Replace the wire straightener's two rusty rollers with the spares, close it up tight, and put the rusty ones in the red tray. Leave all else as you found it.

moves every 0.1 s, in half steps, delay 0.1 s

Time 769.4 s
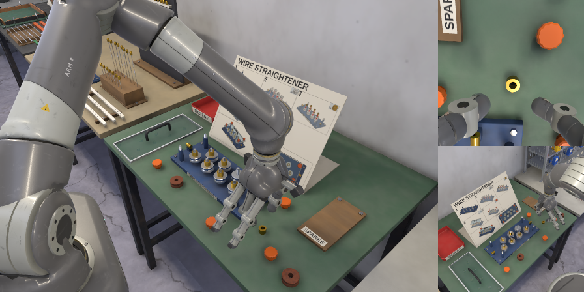C537 R520667399500600501422500437044t500465676i530624657m500533678r470624657e442538409

R498524500
R500512500
hold
hold
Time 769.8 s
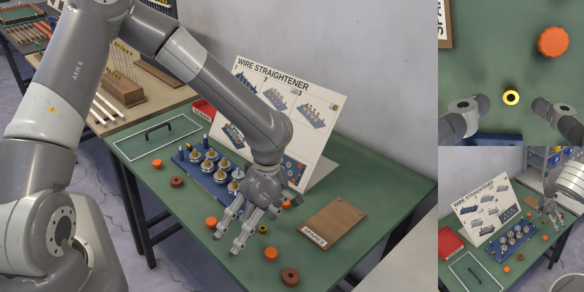C537 R520670398500600500422500437044t500465676i530624657m500533678r470624657e443540410

hold
R500512500t500505500m500495500
R500522500
R500522500m500495500
R500518500t500501500m500499500
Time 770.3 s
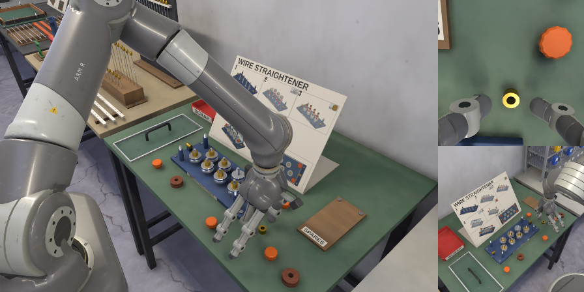C537 R520673399500600500422500437036t500469676i530624657m500529678r470624657e444542411

Rt500504499i500498502m500494498r500498502
R500502500t500502500i500501500m500498500r500501500
Rt500503499i500499501m500494498r500499501
Rt500508498i500496503m500489497r500494505
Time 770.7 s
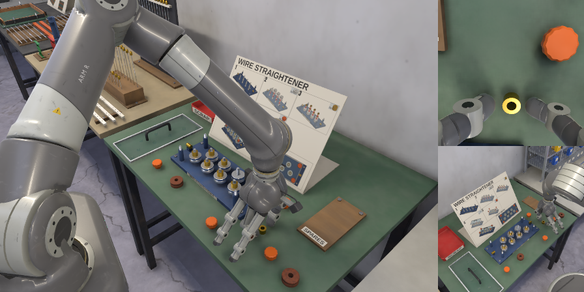C537 R519675399500600500422500437030t500472675i530625657m500525677r470625657e445543412

Rt500501500i500500499m500499500r500499500
Rt500501501m500501502r500504496
Rt500501502m500501503
Rt500503501m500498501r500507494
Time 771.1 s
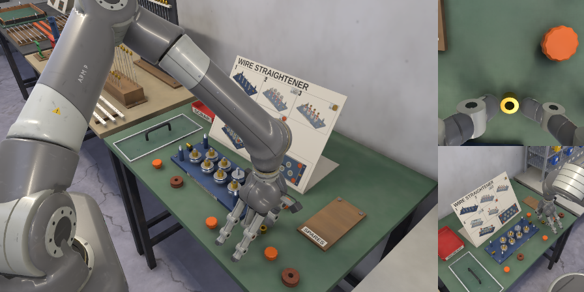C537 R519675399500600500422500437024t500474675i530619662m500522677r470619662e445543412

Rt500504500m500495500
Rt500505500
Rt500502499m500497499r500502498
Rt500504498i500504497m500493497r500498501
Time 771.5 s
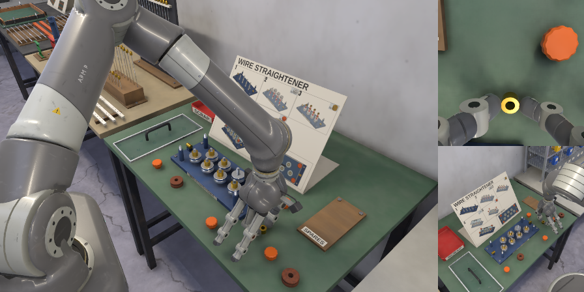C537 R519675399500600500422500437017t500478676i530619662m500519678r470624657e445543412

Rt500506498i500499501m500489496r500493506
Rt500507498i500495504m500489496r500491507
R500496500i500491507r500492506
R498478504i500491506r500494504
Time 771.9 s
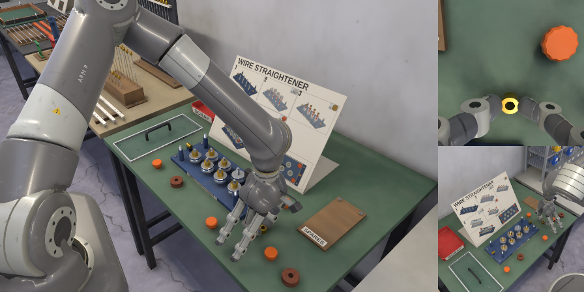C537 R519675399500600500422500437015t500478675i530617664m500517677r470613667e445542411

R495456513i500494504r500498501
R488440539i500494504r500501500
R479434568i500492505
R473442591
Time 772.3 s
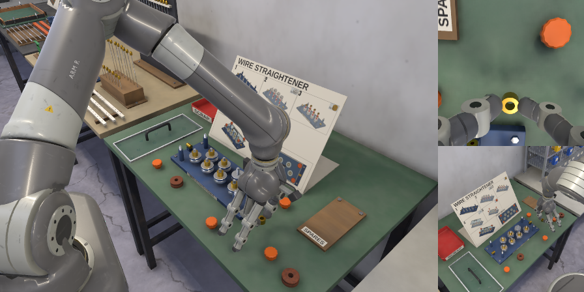C537 R518665405500600501422501437015t500479675i530608670m500517677r470606672e436537409

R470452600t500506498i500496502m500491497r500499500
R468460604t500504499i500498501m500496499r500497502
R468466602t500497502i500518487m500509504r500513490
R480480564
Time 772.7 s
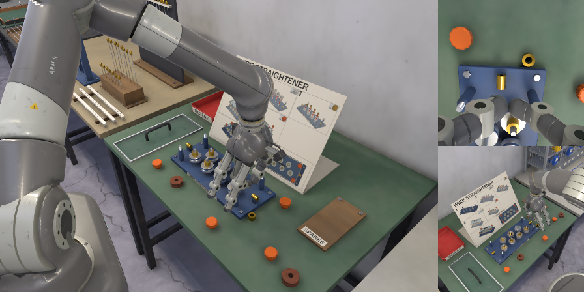C537 R511654426500600500422500437000t500485674i530603673m500507674r470606671e425537411

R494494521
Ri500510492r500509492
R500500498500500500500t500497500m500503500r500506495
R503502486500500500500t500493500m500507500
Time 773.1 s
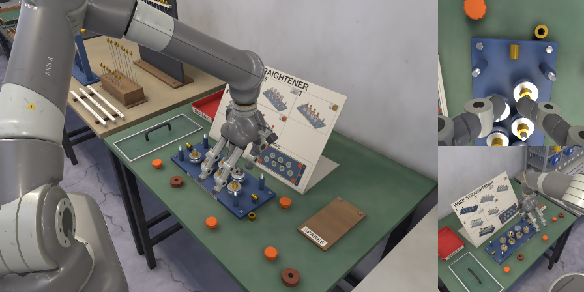C537 R509652432500600500422500437011t500481676i530622659m500516678r470622659e424538411

R506504463502500502500
R514512436507502505500i500501499
R518524416509502507500
R518544418511502509500
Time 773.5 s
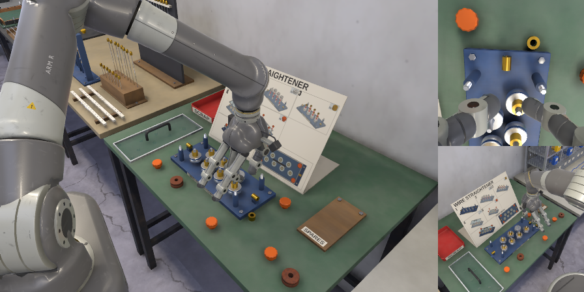C537 R511654422498600503422500438024t500475676i530624657m500523678r470625657e430534408

R513562432511502509500
R508560457509502507500
R502546482504502504500
R500530496502502502500
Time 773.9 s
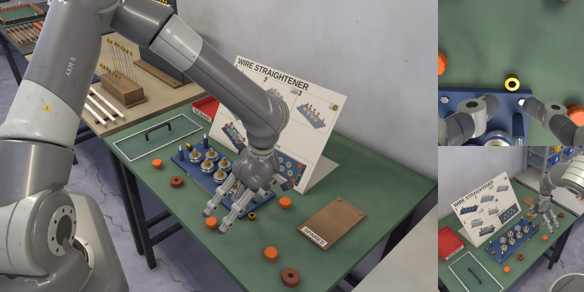C537 R514667410492599510421500439025t500475676i530625657m500523678r470625657e443536408

R500518500
R500508500
hold
R500500500
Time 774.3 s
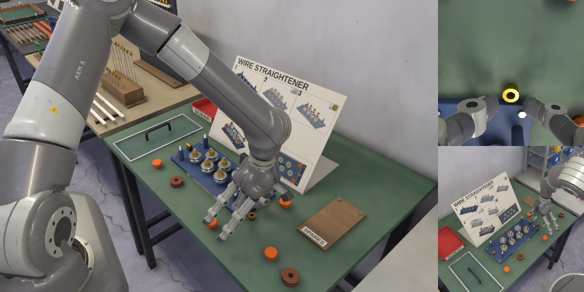C537 R513670409491599511421500439025t500475676i530625657m500523678r470625657e444538408

hold
hold
R502506500500498500500
R502516500500496500500
R502522500500496500500
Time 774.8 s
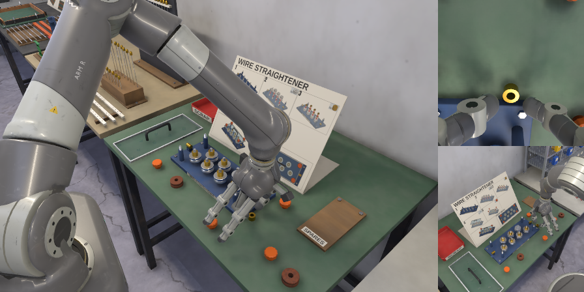C537 R514671409491599511421500438025t500475676i530625657m500523678r470625657e445539409

R500520500
R498514500
hold
hold
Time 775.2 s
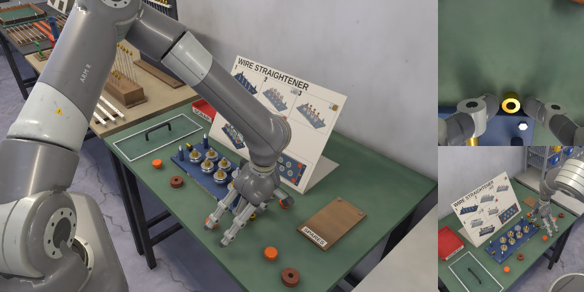C537 R514675410491599511422500437025t500475675i530625657m500523678r470625657e447540410

R500500500t500504500m500495500
hold
R500498500
Rt500501500m500499500
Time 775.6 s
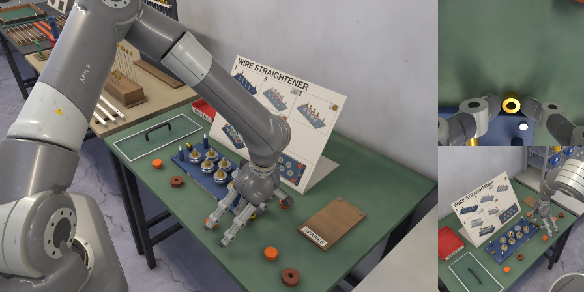C537 R514675410491599511422500437018t500478675i530625657m500519678r470625657e446540410

Rt500502499i500498502m500495498r500498502
Rt500505499i500493506m500491497r500494505
Rt500507498m500488496r500493506
R500496500i500492506m500490497r500493506
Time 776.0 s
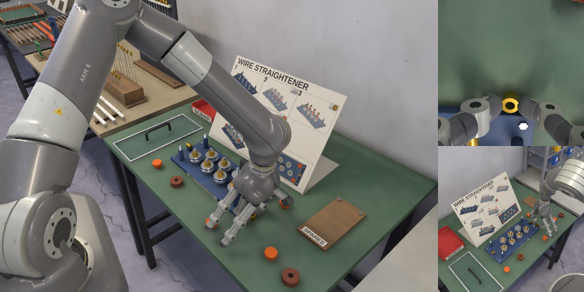C537 R514675410491599511422500437014t500479675i530620661m500516677r470620661e446540410

R500474500t500507498i500492506r500492506
R500448504i500492506r500492506
R494420521i500492505r500492506
R490406543i500492505m500490497r500492505
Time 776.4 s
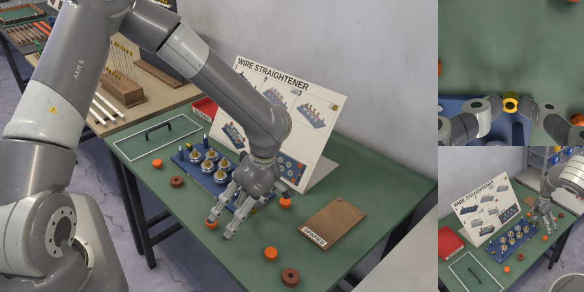C537 R513664411491599511422500437013t500480675i530611668m500516677r470612667e442534406

R482420576i500492505r500493505
R476444603i500492505r500496502
R474470615500498500500i500492505m500490496r500496502
R475492611i500494503r500501499
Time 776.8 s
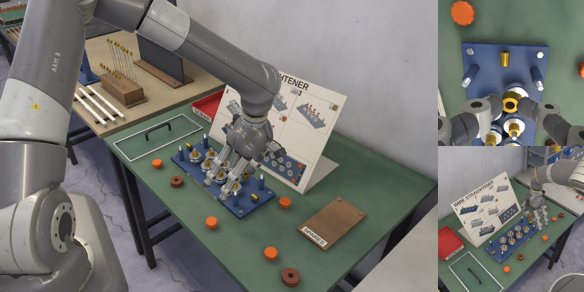C537 R509651432492599511422500437013t500480675i530601674m500516678r470603673e431532406

R482520578e483538530
R490536543
R496532517i500497501
R498518504
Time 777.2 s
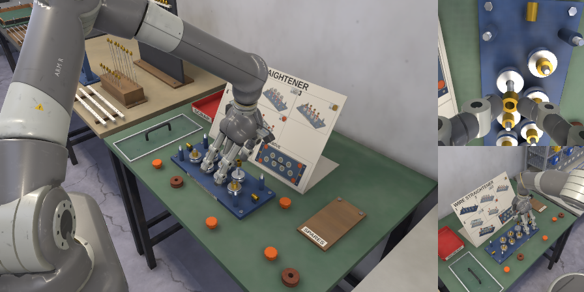C537 R506656444491599510422500437013t500479676i530597675m500516677r470603673e429539411

R500508498
hold
hold
hold
R500504498
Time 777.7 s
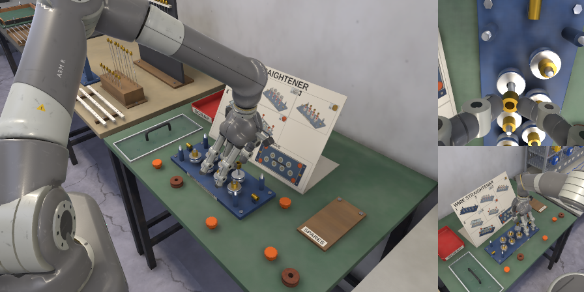C537 R506657443491599511422500437013t500479676i530595676m500516677r470603673e430539412

R498508498
R498512500
R500512500
R500518500
